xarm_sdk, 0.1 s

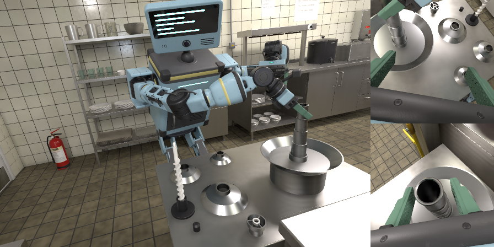R 640 210 297, 43 60 -67, 81 -59 0, 56. L 437 244 365, 46 -53 -71, -77 -64 -2, 110. Base. Camera 1120 -456 568, -87 35 -35, 41 91 -10
right.set_servo_cartesian([639.5, 210.2, 296.6, -179.6, -47.8, 53.7])
right.set_gripper_position(430)
left.set_servo_cartesian([436.9, 244.2, 364.8, -178.8, -45.0, -50.8])
left.set_gripper_position(850)
base.move(0.0, 0.0, 0.0)

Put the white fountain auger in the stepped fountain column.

right.set_servo_cartesian([633.5, 202.7, 299.1, -179.6, -47.8, 53.7])
left.set_servo_cartesian([436.9, 244.2, 364.8, -178.7, -45.1, -50.9])
base.move(-0.2, 0.2, 0.0)
